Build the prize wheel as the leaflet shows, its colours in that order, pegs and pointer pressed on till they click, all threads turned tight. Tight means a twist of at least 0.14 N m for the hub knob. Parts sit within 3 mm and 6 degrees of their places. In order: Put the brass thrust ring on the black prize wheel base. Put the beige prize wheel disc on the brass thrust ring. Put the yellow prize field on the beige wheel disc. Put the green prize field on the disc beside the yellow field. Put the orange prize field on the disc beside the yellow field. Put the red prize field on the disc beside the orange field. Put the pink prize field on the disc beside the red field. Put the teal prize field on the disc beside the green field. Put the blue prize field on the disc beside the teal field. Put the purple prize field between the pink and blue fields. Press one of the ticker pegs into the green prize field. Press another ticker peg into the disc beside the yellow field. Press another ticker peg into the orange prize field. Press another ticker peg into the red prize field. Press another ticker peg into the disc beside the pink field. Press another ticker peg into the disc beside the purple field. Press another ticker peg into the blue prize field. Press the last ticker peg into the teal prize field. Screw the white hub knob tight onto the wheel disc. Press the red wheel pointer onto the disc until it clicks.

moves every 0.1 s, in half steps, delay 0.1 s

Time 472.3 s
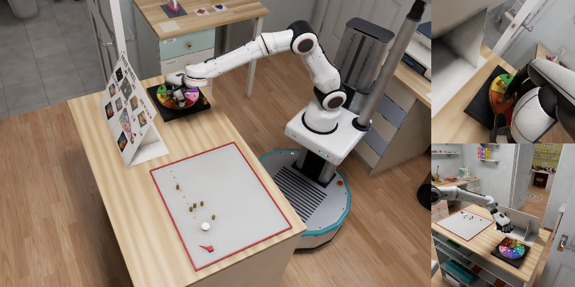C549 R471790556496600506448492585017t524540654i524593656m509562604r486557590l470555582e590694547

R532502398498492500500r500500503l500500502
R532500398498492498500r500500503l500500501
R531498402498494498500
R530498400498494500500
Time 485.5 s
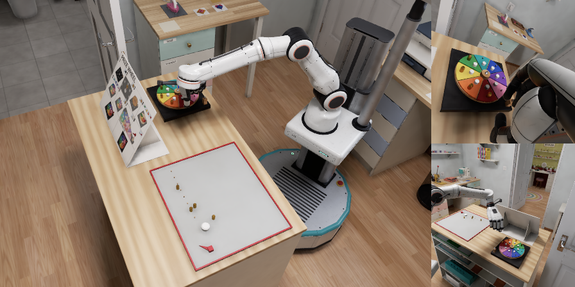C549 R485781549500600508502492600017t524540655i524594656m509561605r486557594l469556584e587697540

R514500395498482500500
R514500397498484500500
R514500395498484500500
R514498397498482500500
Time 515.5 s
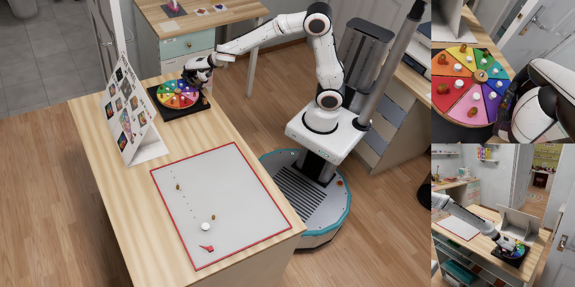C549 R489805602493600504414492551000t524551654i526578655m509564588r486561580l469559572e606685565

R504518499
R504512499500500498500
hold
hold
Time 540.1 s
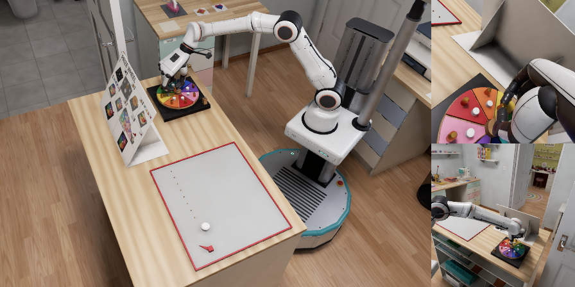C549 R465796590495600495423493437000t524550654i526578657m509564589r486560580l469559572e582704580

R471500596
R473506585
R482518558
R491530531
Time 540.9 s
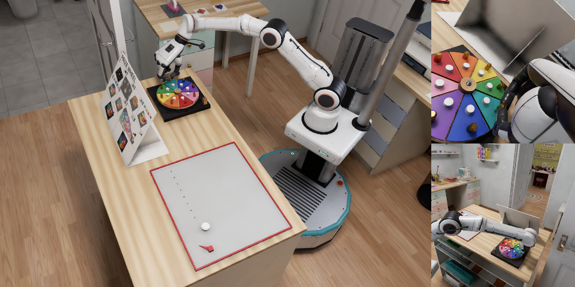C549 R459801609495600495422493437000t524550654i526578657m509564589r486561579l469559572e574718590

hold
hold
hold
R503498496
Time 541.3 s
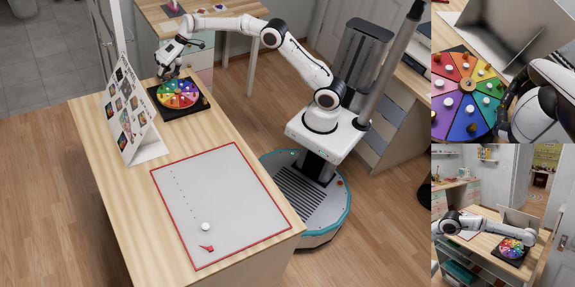C549 R459801609495600495422493437000t524550654i526579657m509564588r486561579l469559572e574718590

hold
hold
hold
R504500501
R506502501
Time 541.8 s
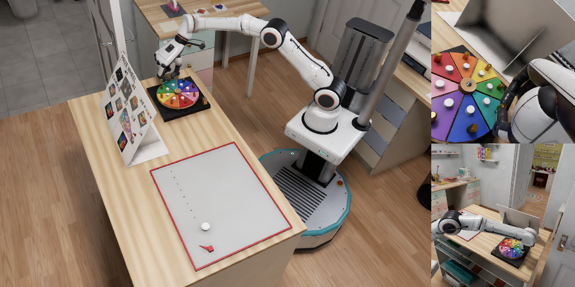C549 R459801609495600495422493437000t524550654i526579657m509564588r486561579l469559572e574717590

R506504501
R504504501
R500504500
R498504498
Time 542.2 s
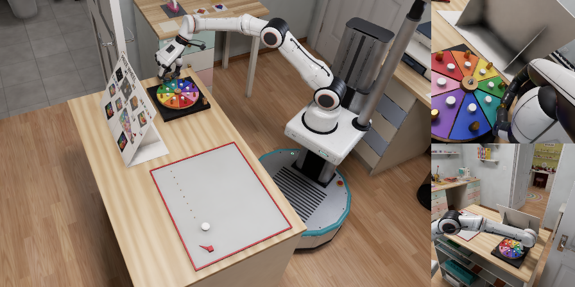C549 R459802610495600495422493437000t524550654i526579657m509564588r486561579l469559572e574718590

R500504498
R502504498
hold
R502502498t501506498i501493497m500500501
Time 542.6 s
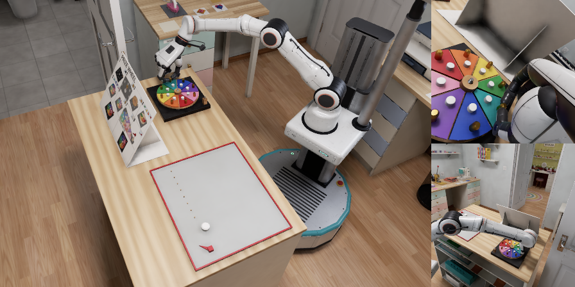C549 R459803609495600495422493437000t524550654i526579656m509564588r486561579l469559572e574718590

Rt501508497i501492496
Rt501509497i502491496
R502502498t501511496i502489495
R502508498t502512495i503488494
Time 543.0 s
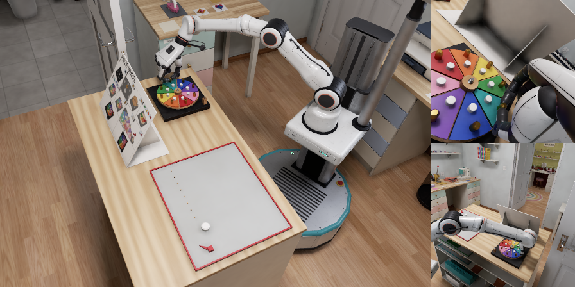C549 R459803609495600495422493437000t524550654i526579656m509564589r486561579l469559572e574718590

R502514498i502488494
R502520498
R502522498
R502520498
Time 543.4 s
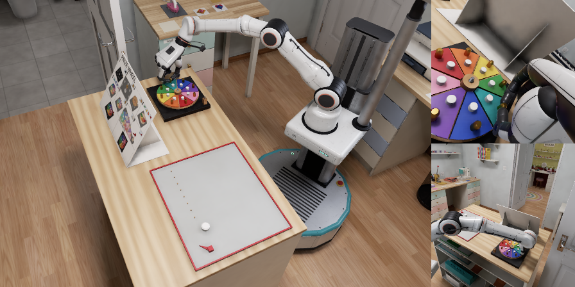C549 R459805609495600495422493437000t524550653i526578655m509564589r486561579l469559572e574718590

hold
hold
R504506499
R504502499
R504502501500502500500
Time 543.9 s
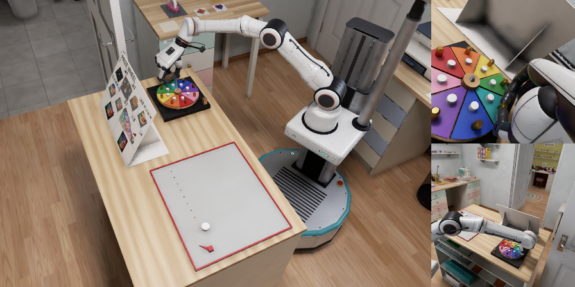C549 R459805609495600495422493437000t524550653i526578656m509564589r486561579l469559572e574718590

R506502501500506500500
R508504501502506500500
R508504501500506500500
R506504501500504500500
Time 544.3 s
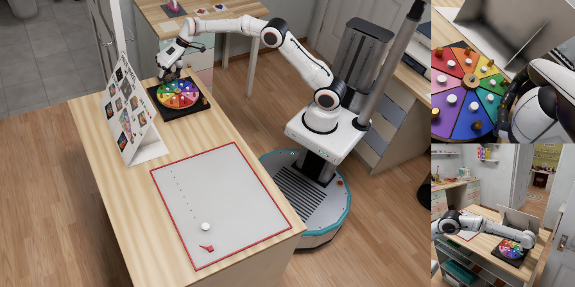C549 R460805610495600496420493440000t524551653i526578656m509564589r486561579l469559572e575717590

hold
hold
R504502501t502509497i502492496
R504500501t501503499i501497499
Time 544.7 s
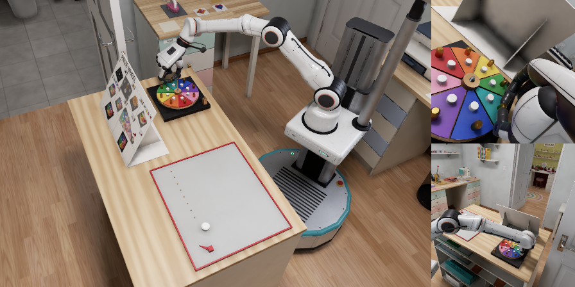C549 R460805610495600496419493441000t524550654i526578656m509564589r486561579l469559572e575716590

Rt500499500i500501500
R502500498
Rt500498500i499501500
R502494498t500498500i499502500
R502476498t500494500i499507500m500499502r500499502l500499502
R503456492t500487502i498515499m500499508
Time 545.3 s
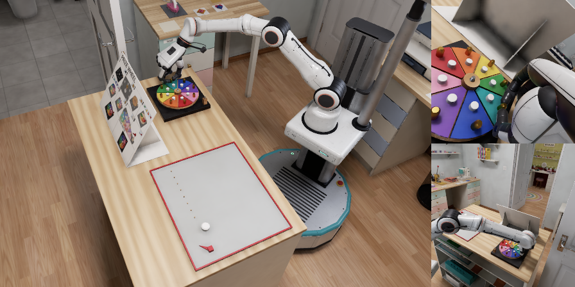C549 R460805610495600496419493441003t523548654i526581656m509564589r486561579l469559572e575716590

R511458461t500486501i498517500m500497511r500497509l501497507
R519476424t499486506i498515502m500498511r500498506l501498505
R523488401t500493502m500500508r500496507l502497505
R525494393m500501505r500498505l501499506
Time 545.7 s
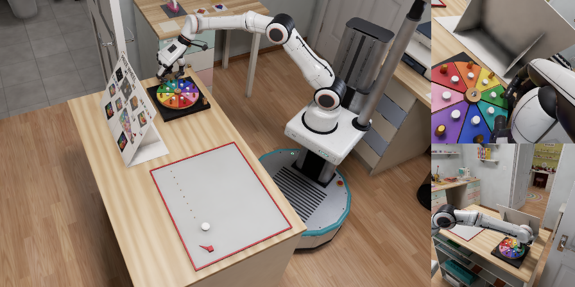C549 R462798602495600496419493441025t523533656i524599657m509561600r486558586l469556578e579709585

R525498393500498498500t500500498
R526498395r500500503
R527498393m500500501r500501502
R527496393500498500500r500501502l500500501
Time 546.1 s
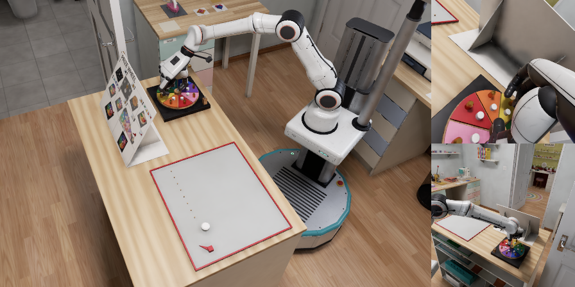C549 R468797578495600496420494441030t523530656i523602658m509562605r486556592l470555584e586698574

R527496393
R526498397
R524498395
R524498395
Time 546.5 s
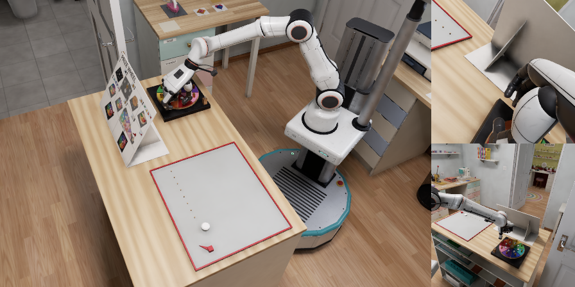C549 R473797555495600497420494440030t523531656i523602658m509562605r486557593l470555585e592692564

R527498393500498498500
R528496395
R527496393
R526498395
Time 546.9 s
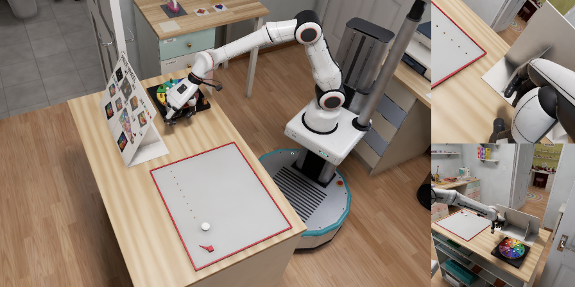C549 R479797532496600497420496440030t523531656i523602658m509562605r486557593l470555585e597689556

R526498395498498500500
R526496395
R526498397
R527498393
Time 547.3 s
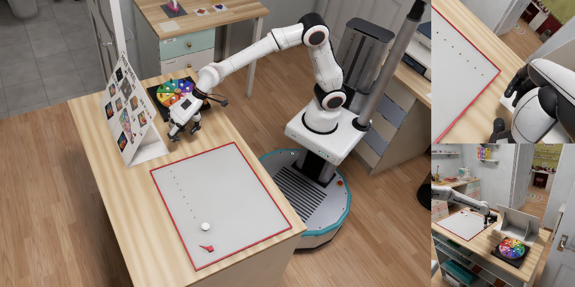C549 R485797505497600497421496439030t523531656i523602658m509562605r486557593l470555585e601687547

R526496395500498500500
R526496395
R526498395
R526498395
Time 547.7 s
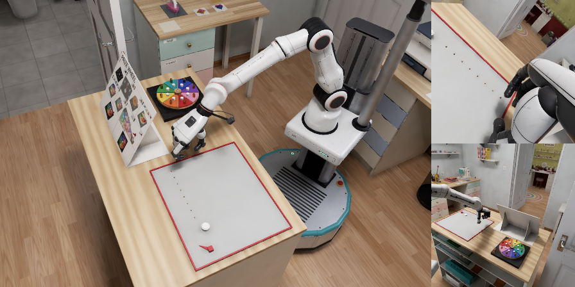C549 R490797482497600498421497439030t523531656i523602658m509562605r486557593l470555585e602688540

R526496395
R526496395498498500500
R528498397
R528498395
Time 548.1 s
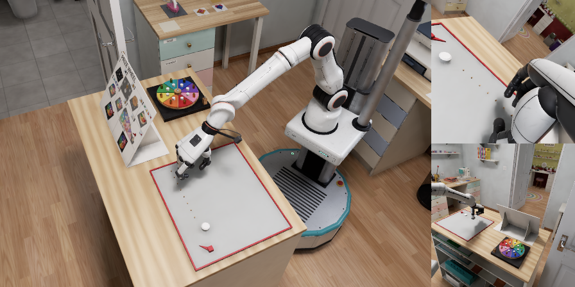C549 R495797462497600498421497438030t523531656i523602658m509562605r486557593l470555585e601690534

R528498395
R526498399498498502500
R526500397
R525506401
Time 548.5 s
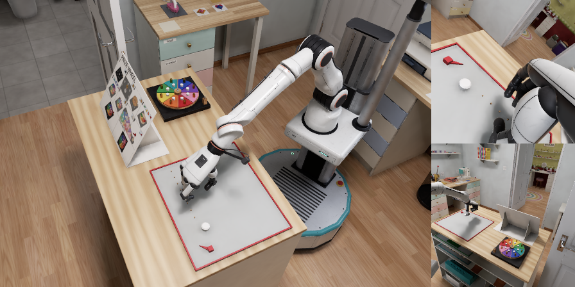C549 R501797438497600498422497438030t523531656i523602658m509562605r486557593l470555585e600694524

R522522410500498500500
R519540426
R511548457
R505546485
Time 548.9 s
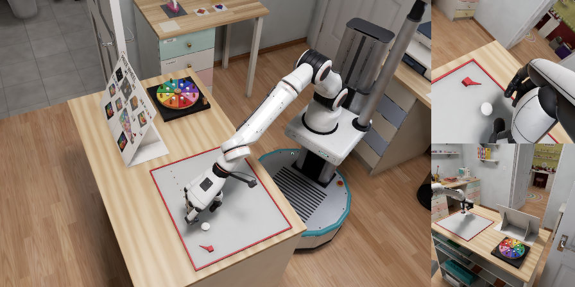C549 R506804417498600499422498437030t523531656i523602658m509562605r486557593l470555585e597703511

R500528502
hold
hold
hold
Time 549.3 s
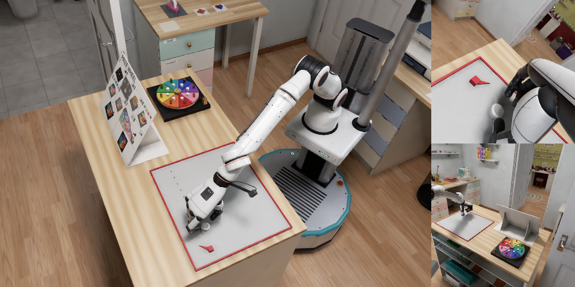C549 R506809416498600498422497437030t523531656i523602658m509562605r486557593l470555585e596704510

hold
hold
hold
R499498504
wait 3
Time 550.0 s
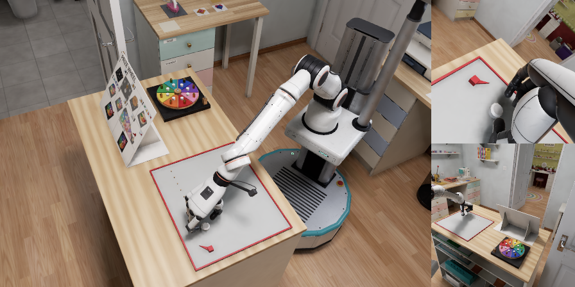C549 R506809416498600498422497437030t523531656i523602658m509562605r486557593l470555585e596704510

R502508502t501505498i501495498
R502520500
R502528500
R502526502i500495500
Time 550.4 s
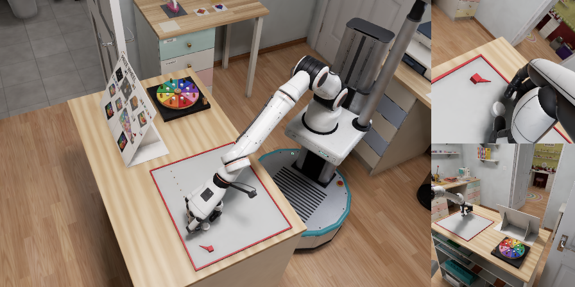C549 R506812416498600498422497437024t523535655i524598656m509562605r486557593l470555585e595705510

R502516502t501505500
R502508502i501495500
R502504502i501495500
Rt500502500i501495500
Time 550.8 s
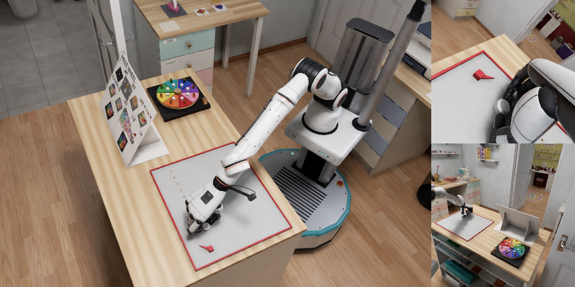C549 R506816416498600498422497437016t524540654i525592656m509562605r486557593l470555585e594706509

Rt500502500i500495500
Rt500502500i500499500
Rt500502499i500496498m500500499r500500499l500500499
Rt500507497i501492496m500500495r500500496l501501496
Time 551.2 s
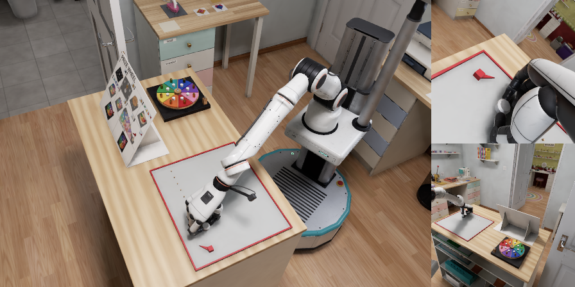C549 R506816416498600498422497437014t524541655i525590657m509562605r486557593l470555585e594706509

Rt501511495i502488494
Rt501510496m500500495r500500496l501501496
Rt501512496i502488495m500500496r500500496l501501496
Rt501511497i502488496m500500496r500500496
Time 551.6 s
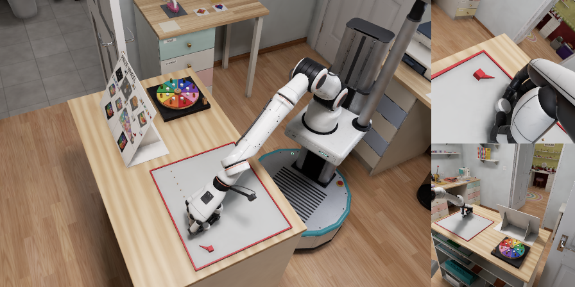C549 R506816416497600498422497437011t524542653i525588655m509562599r486557588l470557579e594706509

Rm500500496r499501496l500501497
R500492502m500500496r499501496l500501497
R500486502m500500496r499501496l500501497
R500476502m500500496r500501496l500501497
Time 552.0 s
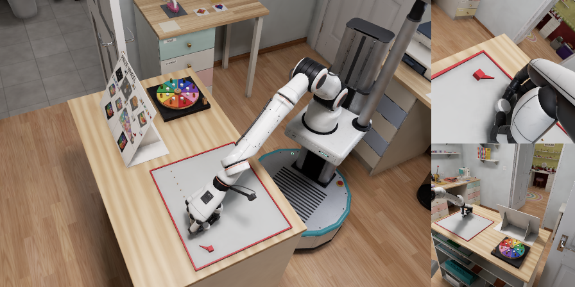C549 R506815416497600498422497437011t524542654i525588656m509562594r486558584l470558576e594706509

R502470502m500501496l500501497
R501458504500496500500
R498448514500492500500m500502498r500502499
R493440539500490500500
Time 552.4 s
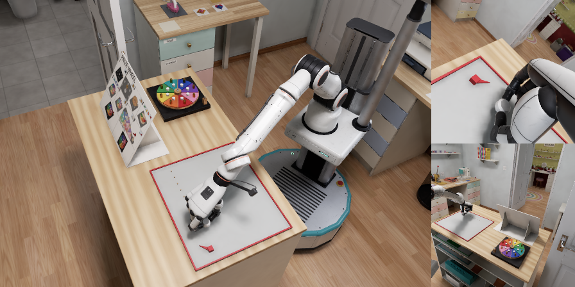C549 R506806418497600498424497435012t525542654i525588656m509563590r486559580l469559573e596703512

R489438563498490498500
R483450586498490498500r499502499
R479468600500490498500
R478484606500490498500
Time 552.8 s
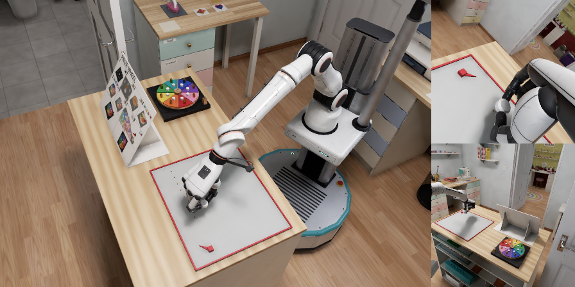C549 R503797432497600497429496430012t525542654i525587656m509564589r486560580l469559572e598696520

R477492608500490498500
R479496612502492498500
R479498610502492498500
R479500608500490498500
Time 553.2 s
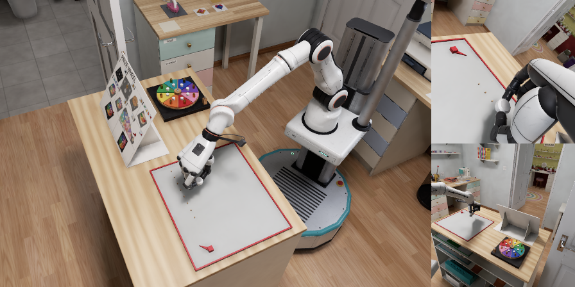C549 R498795455498600497434496425012t525542654i525587656m509564589r486561579l469559572e600691531

R479502610500490498500
R480500606502490498500
R479500608502490498500
R479500610500490500500
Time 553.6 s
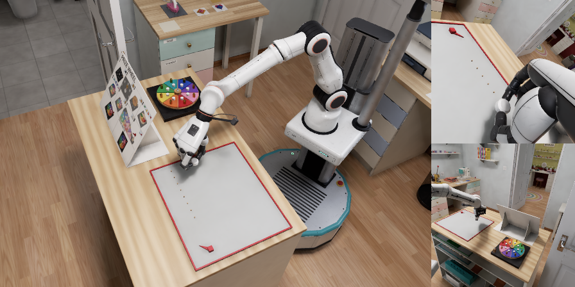C549 R492795481498600497441496419012t525542654i525587656m509564589r486561579l469559572e598689542

R479500608500492498500
R481500608502492498500
R480500606502490498500
R480500606502490498500
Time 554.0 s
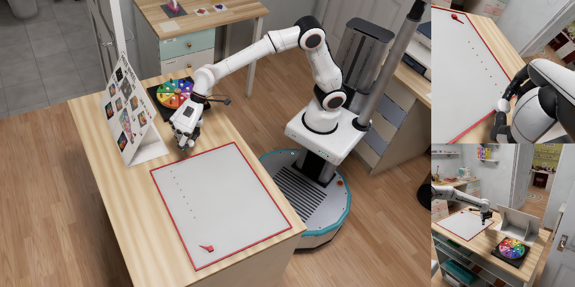C549 R488795504498600496447496415012t525542654i525587656m509564589r486561579l469559572e595690550

R479500610502492498500
R482500606502492498500
R482500606502490498500
R479502608502490498500
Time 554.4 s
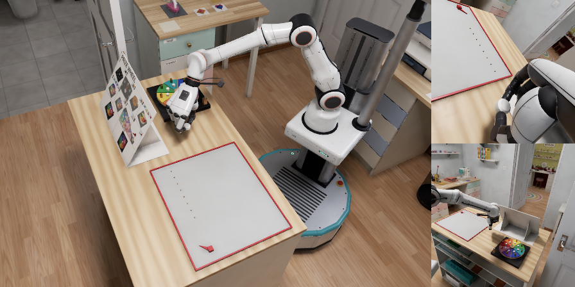C549 R483795528498600497454496412012t525542654i525587656m509564589r486561579l469559572e590693558

R479502608502490498500
R479500608502490498500
R482500606500492498500
R482500604500492498500
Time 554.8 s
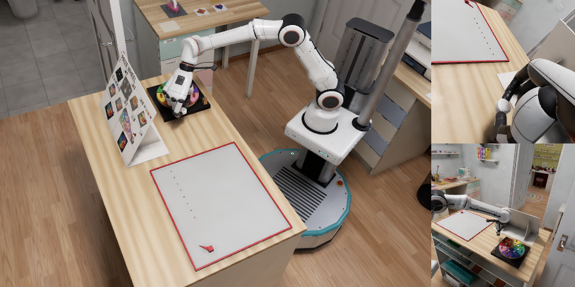C549 R478795552499600496460496408012t525542654i525587656m509564589r486561579l469559572e583699567

R480500604502490498500
R480500606502490498500
R482502604502492500500
R483502599502492500500
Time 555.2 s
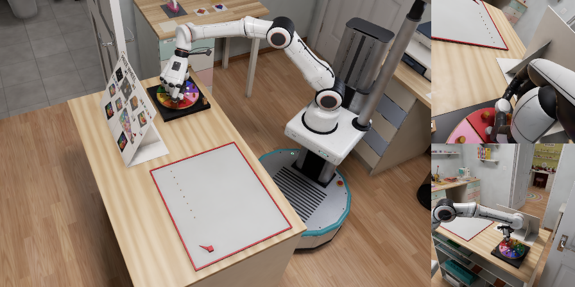C549 R473795575499600496467496406012t525542654i525587656m509564589r486561579l469559572e575710578

R484502591502490498500
R488510567502492498500
R493518537502496500500
R497514516502498500500
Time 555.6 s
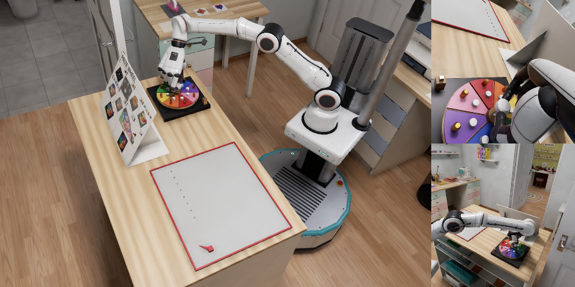C549 R470797590499600496472496404012t525542654i525587656m509564589r486561579l469559572e570720585

hold
hold
hold
hold
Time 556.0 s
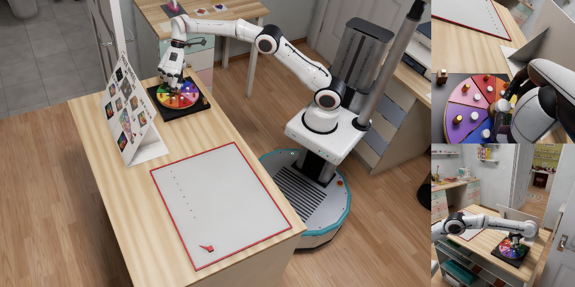C549 R470798591499600497473497404012t525542654i525587656m509564589r486561579l469559572e569723586

hold
R503498496
hold
hold
R502498498
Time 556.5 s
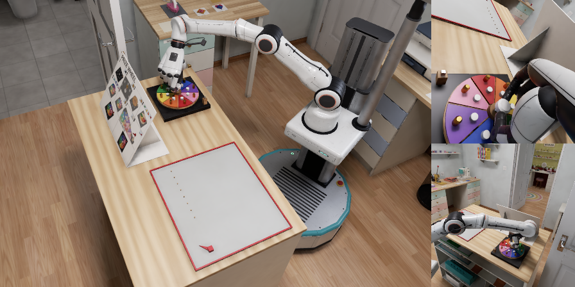C549 R470798590499600497473497404012t525542654i525587656m509564589r486561579l469559572e569722586

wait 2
R504500499
R504502499
R502504498
R502504498
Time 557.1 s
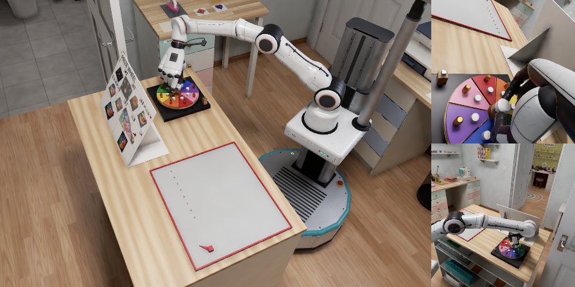C549 R470799590499600497473497404012t525542654i525587656m509564589r486561579l469559572e569722586

R502504498
R500504498
R500506498
R502506500
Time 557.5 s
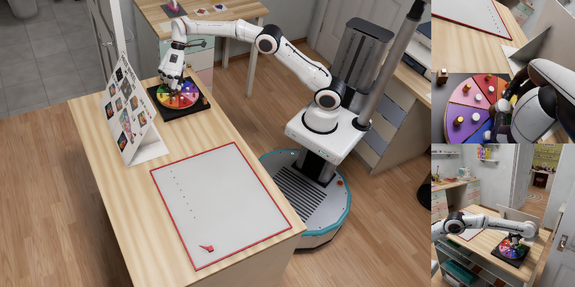C549 R470800590499600497473497404012t524542654i525587656m509564589r486561579l469559572e569722586

hold
hold
R502500500500514500500
R502500500500530500500
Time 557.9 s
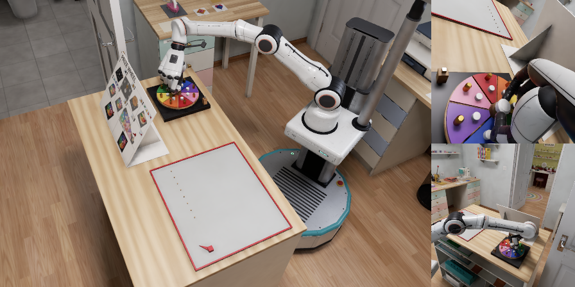C549 R470801590499600497469497405012t524542654i525587656m509564589r486561579l469559572e570721585

R504500501500536500500
R504498501500536500500
R502498500502536502500
R502498502502536502500
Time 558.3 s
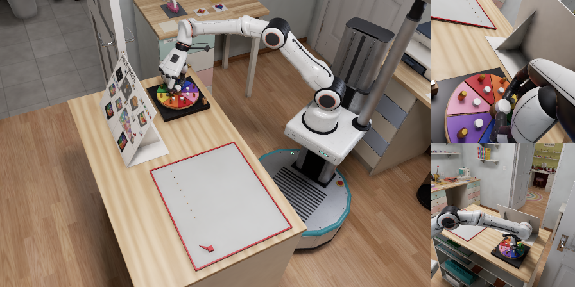C549 R470801590499600497444497417012t524542654i525587656m509564589r486561579l469559572e576711583

R504498503502536502500
R504498503502536502500
R502498500502536500500
R502498500500536500500
